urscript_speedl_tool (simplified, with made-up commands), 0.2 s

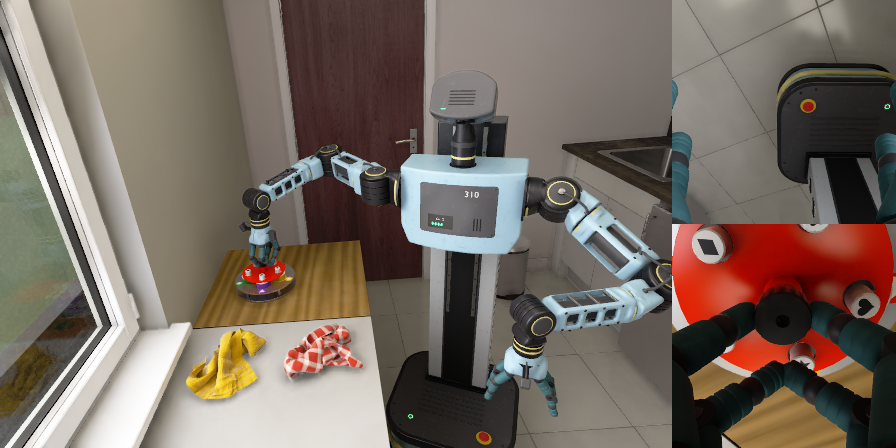R -282 680 1210, -1 100 0, 51 0 86, 22, tips 18 -20 130, 19 19 131, -19 5 126, -19 -5 125. L 353 774 693, 0 100 0, -91 0 41, 112, tips 19 66 131, 19 -66 131, -19 -66 131, -19 66 131. Base. Camera 1493, -3 42 91, 100 8 0

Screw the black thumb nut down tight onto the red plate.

right: speedl(in_tool([0.001, -0.006, -0.011, 0.00, 0.01, 0.02]), a=5)
right: rq_move(238)
right: set_thumb([-0.001, -0.039, 0.027])
right: set_index([0.000, 0.053, 0.060])
right: set_middle([0.000, 0.043, 0.038])
right: set_ring([0.000, -0.043, 0.033])
left: speedl(in_tool([0.000, 0.000, 0.000, 0.00, 0.00, 0.00]), a=5)
left: rq_move(0)
left: set_thumb([0.000, 0.000, 0.000])
left: set_index([0.000, 0.000, 0.000])
left: set_middle([0.000, 0.000, 0.000])
left: set_ring([0.000, 0.000, 0.000])
set_base([0.000, 0.000, 0.00])
